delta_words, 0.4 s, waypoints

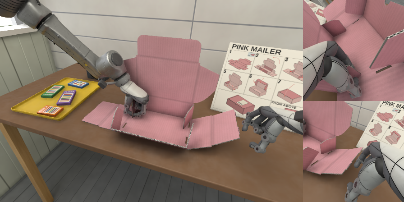R 284 325 346, -37 92 13, 11 -10 99, 26, tips 15 21 123, 17 80 124, 7 47 80, -11 43 71. L -49 409 542, -5 100 1, -98 -5 21, 1, tips 16 -30 120, 22 -45 117, 7 -48 68, -11 -47 60. Base. Camera 411, 2 52 85, 100 -3 0

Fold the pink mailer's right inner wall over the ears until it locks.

R right 4 down 6 near 13 tipnear 3 cw 6 tipleft 5 close 1t500501500i500500500m500500500r500500500 L down 19 near 1 tipright 1 close 1t502474493i503513491m500500500r500500500 B500500500
